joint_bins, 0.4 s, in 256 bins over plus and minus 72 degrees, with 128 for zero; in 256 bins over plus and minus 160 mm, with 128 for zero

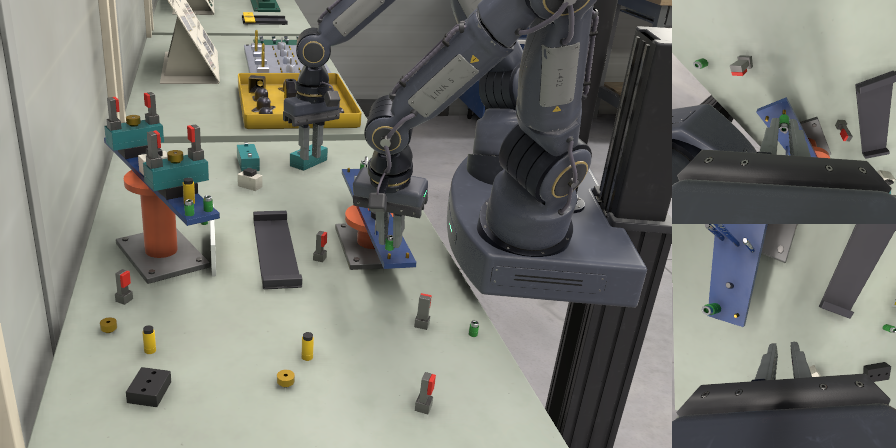R joints -35 42 -33 99 2 47 58, 473 -139 971, 0 0 -100, 78 63 0, 19. L joints 36 12 27 132 -18 41 -99, 292 220 972, -7 -25 -97, 97 -26 0, 14. Torso joints 577. Base. Camera 305 1297 1536, 7 -89 -45, -99 -10 4

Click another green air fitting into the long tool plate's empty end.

128 128 128 128 128 128 128 44 128 130 127 128 126 126 129 1 128 128 128 128
